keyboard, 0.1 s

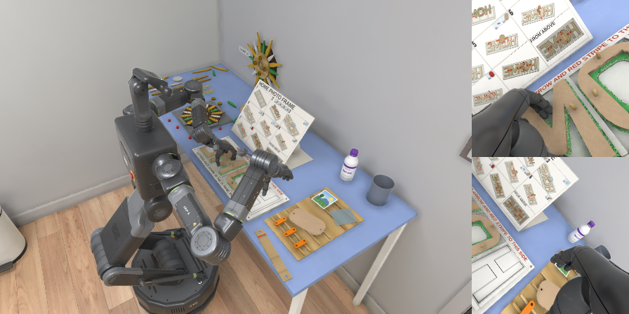R 144 861 829, 0 100 0, 63 0 78, 96, tips 15 -12 123, 21 106 124, 4 106 125, -13 107 122, -28 104 102. L -48 1037 1158, 3 100 -5, -86 0 -50, 65, tips 15 -5 125, 22 -86 126, 7 -84 125, -10 -42 57, -22 -42 51. Base. Camera 1068, 0 66 75, 100 0 0

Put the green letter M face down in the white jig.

L> z16 thumb 0 3 0 index 0 -3 0 middle 0 -3 1 little 0 0 4
